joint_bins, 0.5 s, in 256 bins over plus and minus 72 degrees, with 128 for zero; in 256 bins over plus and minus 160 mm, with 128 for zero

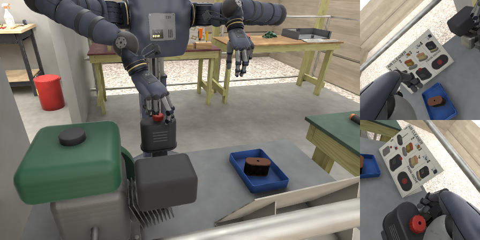R joints 110 43 -124 100 78 -35 38, 595 -166 303, 0 1 -100, 88 47 0, 70, tips 15 4 124, 24 89 125, 7 89 125, -10 40 66, -22 39 60. L joints 93 51 -83 125 62 -82 68, 496 152 390, 0 1 -100, -99 12 0, 72, tips 16 -3 125, 24 -90 126, 7 -90 125, -10 -40 66, -21 -39 59. Torso joints 756. Base. Camera 1202 -332 633, -82 32 -48, 36 93 2

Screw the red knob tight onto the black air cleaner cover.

128 128 128 128 128 128 128 104 128 142 128 128 115 128 128 115 128 128 128 128 128 128 128 128 128 128 128 128 128 128 191 128 128 128 128 128 128 128 128 128 128 128 128 128 128 128 128 128 128 128
